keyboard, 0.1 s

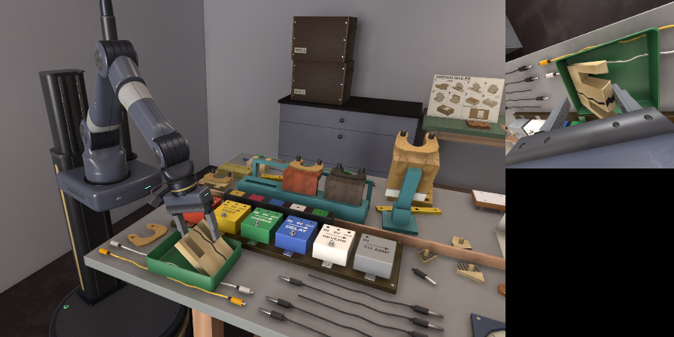R -123 485 733, 27 96 -10, -88 29 38, 80. Base. Camera 578, 1 38 92, 100 -1 0

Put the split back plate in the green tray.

> a2 f7 w1 x1
